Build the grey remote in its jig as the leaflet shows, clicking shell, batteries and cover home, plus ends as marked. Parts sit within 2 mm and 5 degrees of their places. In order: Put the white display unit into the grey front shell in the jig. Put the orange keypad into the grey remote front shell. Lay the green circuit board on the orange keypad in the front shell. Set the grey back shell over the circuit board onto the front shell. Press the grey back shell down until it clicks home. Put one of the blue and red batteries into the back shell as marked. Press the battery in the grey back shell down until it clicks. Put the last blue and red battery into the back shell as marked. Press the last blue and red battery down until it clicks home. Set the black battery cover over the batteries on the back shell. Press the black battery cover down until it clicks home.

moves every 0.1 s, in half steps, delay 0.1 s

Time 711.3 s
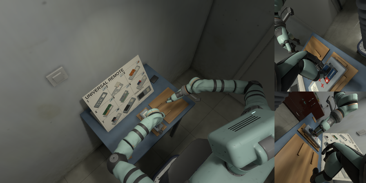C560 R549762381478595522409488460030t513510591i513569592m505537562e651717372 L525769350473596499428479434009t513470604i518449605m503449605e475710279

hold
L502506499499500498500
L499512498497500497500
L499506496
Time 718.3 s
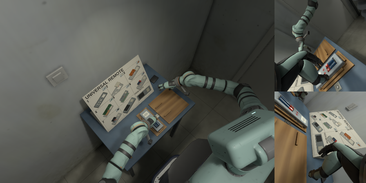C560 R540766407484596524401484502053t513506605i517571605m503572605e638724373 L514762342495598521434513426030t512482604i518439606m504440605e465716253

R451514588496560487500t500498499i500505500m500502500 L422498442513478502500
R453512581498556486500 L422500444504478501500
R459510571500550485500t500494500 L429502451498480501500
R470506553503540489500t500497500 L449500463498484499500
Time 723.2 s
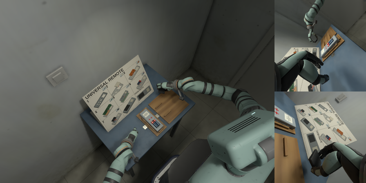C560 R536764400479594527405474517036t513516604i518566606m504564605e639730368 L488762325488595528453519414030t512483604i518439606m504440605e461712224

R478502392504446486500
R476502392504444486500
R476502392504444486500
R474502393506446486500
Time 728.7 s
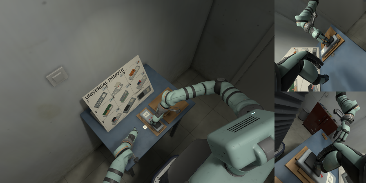C560 R524769348498600501426500433009t513529604i517550605m504551605e611720380 L488762325488595528453519414030t512483604i518439606m504440605e461712224

R500506500
R502508499
R502514499
R502516499t499500500m500501500
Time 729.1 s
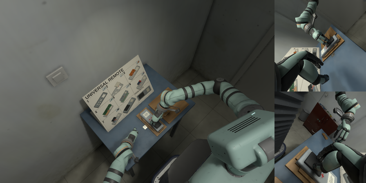C560 R523770348500600500426500433012t513527604i517551605m504551605e610720380 L488762325487595528453519414030t512483604i518439606m504440605e461712224

R502520499i500500501
R502522499
R504524499
R504526501
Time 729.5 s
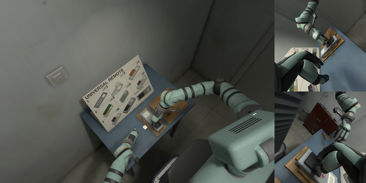C560 R523770348500600500426500433012t513526604i517550605m504552605e610720379 L488762325487595528453519414030t512483604i518439606m504440605e461712224

Ri501502501
Rt499502500
hold
Ri501503501
hold
Rt499499500i501507500m500503500
R504518501t498492500i501514500m500509500
R504510501t498484500i501522500m500515500
R504502499t499476500i501527499m500521500
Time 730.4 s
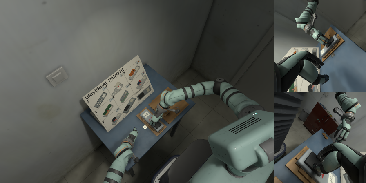C560 R523770348500600500426500433016t513526603i518555604m504556604e610720379 L488762325488595528453519414030t512483604i518439606m504440605e461712224

R504496499500500500500t499474500i500526499m500519500
R502490499t500483500i499506500m500511500
R501484498t500498500i499495501m500500501
R503486497t501505501i499491502m500496501
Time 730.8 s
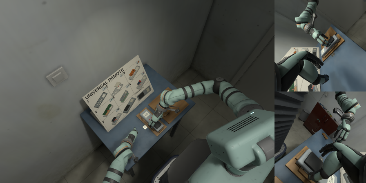C560 R523769348500600500426500433063t512501604i518578604m504576605e610719380 L488762325488595528453519414030t512483604i518439606m504440605e461712224

hold
Ri500497500
R502502499t500502500m500499500
R502504499
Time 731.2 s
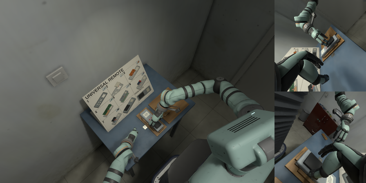C560 R524768348500600500426500433051t513507605i518571606m504571606e610719380 L488762325488595528453519414030t512483604i518439606m504440605e461712224

R502506499
R501508498
R501510498
R502510499
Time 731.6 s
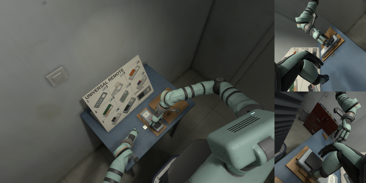C560 R524770348500600500426500433050t513508605i518570605m504571606e610720380 L488762325488595528453519414030t512483604i518439606m504440605e461712224

R502506499
R502502499
hold
hold
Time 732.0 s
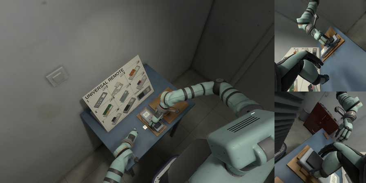C560 R524772348500600500426500433050t513508605i518570605m504571606e610721379 L488762325488595528453519414030t512483604i518439606m504440605e461712224

Rt500502500i500497500m500497500
Rt500508500i500491500m500491500
Rt500501500i500498500m500497500
Rt500505500i500498500
Rt500505499i500498499m500500499
Rt500509499i500494499m500497499
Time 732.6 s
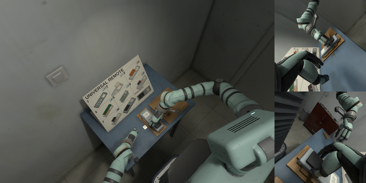C560 R524772348500600500426500433041t513513605i518566605m504567606e610721379 L488762325488595528453519414030t512483604i518439606m504440605e461712224

Rt500509498i500493499m500496499
Rt501510498i500492499m500495499
Rt501511498i499491499m500495499
R500494500t501512498i499490499m500495499
R500492500t501513498
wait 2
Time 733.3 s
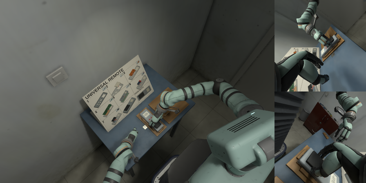C560 R523772348500600500426500433037t513515604i517564605m504565605e610720379 L488762325488595528453519414030t512483604i518439606m504440605e461712224

hold
R502500499
R504502499
hold
R502498499
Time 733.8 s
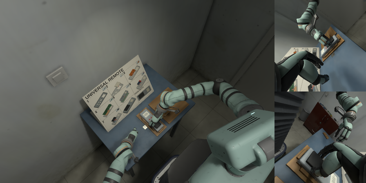C560 R523772348500600500426500433037t513515604i517564605m504565605e610721379 L488762325488595528453519414030t512483604i518439606m504440605e461712224

hold
hold
Rt500507499i500495499m500498499
Rt500499500i500499500m500499500
Ri500501500m500501500
Rt500499500i500502500m500502500
Rt500498500i500502500m500503500
Rt500497500i500503500m500503500
Rt500495500i500504500m500503500
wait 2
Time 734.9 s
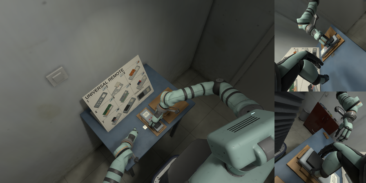C560 R524772348500600500426500433046t512510604i517569605m503569605e610721379 L488762325488595528453519414030t512483604i518439606m504440605e461712224

hold
R501492498
R501480498
R507464504501500504500
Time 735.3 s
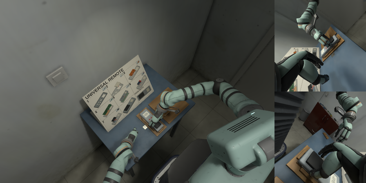C560 R524771348500600500426500433050t512508604i517570605m503570605e610721379 L488762325488595528453519414030t512483604i518439606m504440605e461712224

R519448513503500510500
R535442527505498515500e556480512
R552444541509498522500
R560452547510500526500
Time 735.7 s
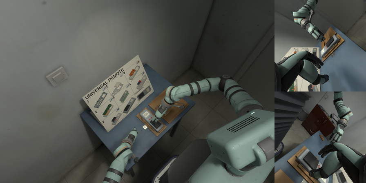C560 R528760353491600503427495432050t512508604i517570605m503570605e617716382 L488762325488595528453520414030t512483604i518439606m504440605e461712224

R560456547510500526500
R547464538507500523500
R530478524505500515500
R516486512504500507500
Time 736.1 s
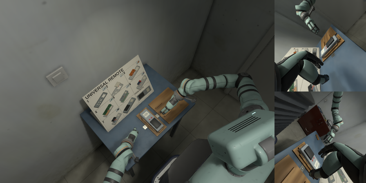C560 R539752362473596510428486432050t512508604i517570605m503570605e637711381 L488762325487595528453519414030t512483604i518439606m504440605e461712224

hold
R502498499500500500500
hold
hold
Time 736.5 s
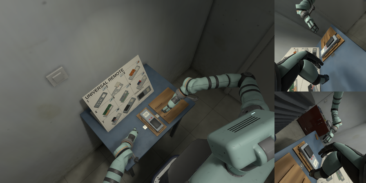C560 R540751363471595511428486432050t512508604i517570605m503570605e640709381 L488762325488595528453519414030t512483604i518439606m504440605e461712224

hold
hold
hold
hold
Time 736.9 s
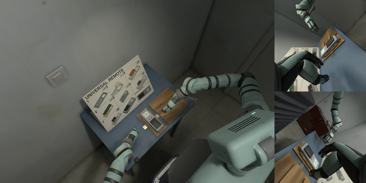C560 R540751363471595511428486432050t512508604i517570605m503570605e641709381 L488762325488595528453519414030t512483604i518439606m504440605e461712224

hold
hold
hold
hold
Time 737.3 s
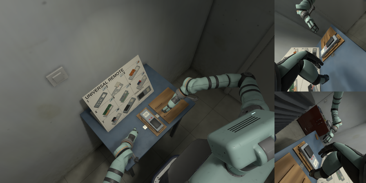C560 R540751363471595511428486432050t512508604i517570605m503570605e641709381 L488762325488595528453519414030t512483604i518439606m504440605e461712224

done
